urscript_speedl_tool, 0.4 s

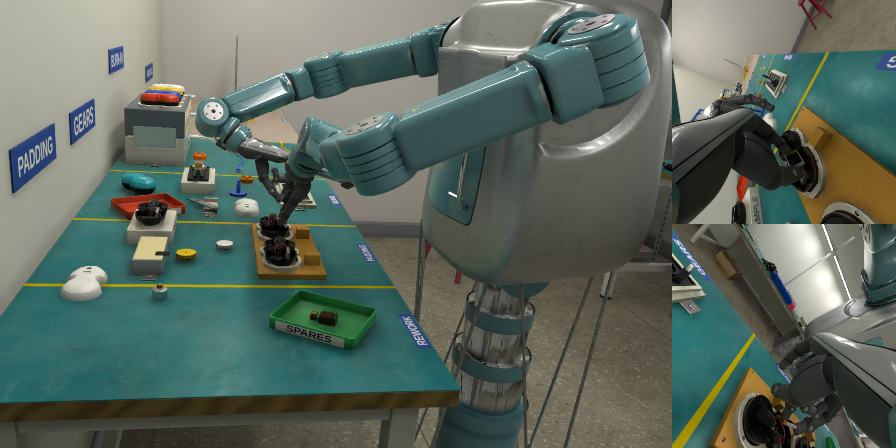R -86 351 1254, 32 92 -23, 95 -30 11, 8, tips 15 39 123, 21 80 125, 7 45 63. L -78 373 1176, -35 94 0, 10 3 -99, 12, tips 15 -27 124, 16 -65 126, 7 -44 66. Base. Camera 431, 3 31 95, 100 -9 0

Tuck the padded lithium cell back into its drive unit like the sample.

speedl(in_tool([0.000, 0.000, 0.000, 0.00, 0.00, 0.00]), a=5) # right
rq_move(234) # right
set_thumb([0.000, 0.000, 0.000]) # right
set_index([0.000, 0.000, 0.000]) # right
set_middle([0.000, 0.000, 0.000]) # right
speedl(in_tool([0.001, 0.005, -0.001, 0.23, -0.37, 0.19]), a=5) # left
rq_move(255) # left
set_thumb([0.000, 0.000, 0.000]) # left
set_index([0.000, 0.000, 0.000]) # left
set_middle([0.000, 0.000, 0.000]) # left
set_base([0.000, 0.000, 0.000])
